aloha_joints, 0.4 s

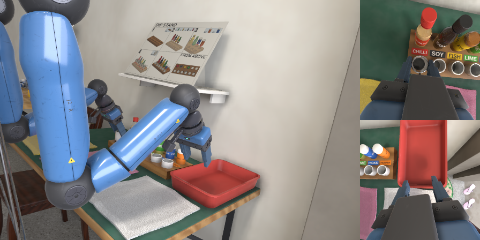R joints 14 2 133 14 -102 -17, 500 -268 135, 56 10 -82, 17 -98 0, 59. L joints 0 4 119 2 -89 -2, 555 207 81, 56 -3 -83, -5 -100 0, 42. Torso joints 637. Base. Camera -108 -700 384, 74 64 -19, 67 -73 15
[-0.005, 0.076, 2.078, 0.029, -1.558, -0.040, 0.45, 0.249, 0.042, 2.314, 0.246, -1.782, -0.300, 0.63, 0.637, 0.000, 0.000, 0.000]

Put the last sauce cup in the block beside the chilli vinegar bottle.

[-0.005, 0.071, 2.067, 0.029, -1.542, -0.041, 0.37, 0.249, 0.041, 2.314, 0.246, -1.782, -0.300, 0.63, 0.637, 0.000, 0.000, 0.000]
